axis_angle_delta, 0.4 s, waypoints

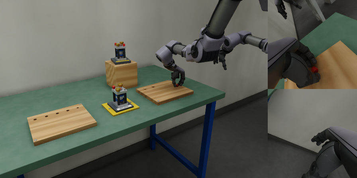R 612 -204 945, 5 -22 -97, 99 -12 7, 96, tips 15 -12 123, 26 105 124, 5 106 125, -16 106 122, -40 102 103. L 530 152 887, 0 0 -100, -26 97 0, 23, tips 15 -27 124, 22 -66 125, 5 -66 125, -11 -40 66, -27 -38 59. Base. Camera -517 721 1365, 88 -25 -40, -28 -96 -3

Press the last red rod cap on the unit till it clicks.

right position: 0.0 0.0 -0.1; rotation: 0.15 0.53 0.84 0.6; thumb: 0.0 0.0 0.0; index: 0.0 0.0 0.0; ring: 0.0 0.0 0.0
left position: 0.0 0.1 0.0; rotation: 0.10 -0.22 0.97 1.0; gripper: 1.6; thumb: 0.0 -0.4 0.0; index: 0.0 0.4 0.0; middle: 0.0 0.4 0.0; ring: 0.0 0.0 0.0; little: 0.0 0.0 0.0
